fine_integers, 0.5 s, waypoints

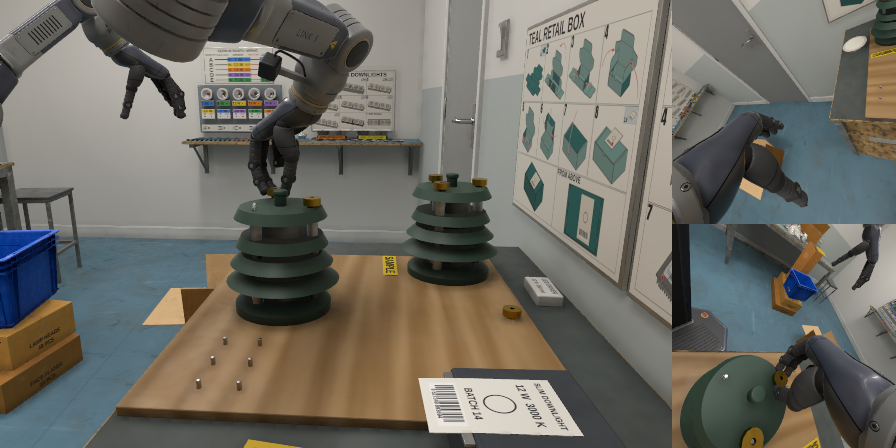R 464 -160 187, 0 0 -100, -21 98 0, 18, tips 14 30 124, 24 63 125, 6 63 125, -10 40 61, -21 39 55. L 436 273 289, 0 0 -100, -100 0 0, 96, tips 15 12 123, 21 -106 124, 4 -106 125, -13 -107 122, -28 -104 102. Base. Camera 67 -813 321, 60 76 -25, 79 -62 0
46448,-16003,18742,3293,-31197,44,1774,1354,3022,12377,2380,6329,12497,642,6263,12496,-991,3991,6147,-2061,3933,5534,43574,27319,28867,22196,-22204,-32,9600,1501,1198,12309,2112,-10566,12424,400,-10620,12530,-1257,-10690,12154,-2817,-10437,10222,0,0,0

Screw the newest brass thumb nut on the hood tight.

46192,-15948,18656,-13096,-28501,133,239,1749,4297,12016,2284,5670,12308,593,5602,12233,-983,4124,5735,-2061,3953,5297,43558,27333,28887,22209,-22212,-16,9600,1501,1198,12309,2112,-10566,12423,400,-10620,12530,-1257,-10690,12154,-2817,-10436,10223,7,4,-1
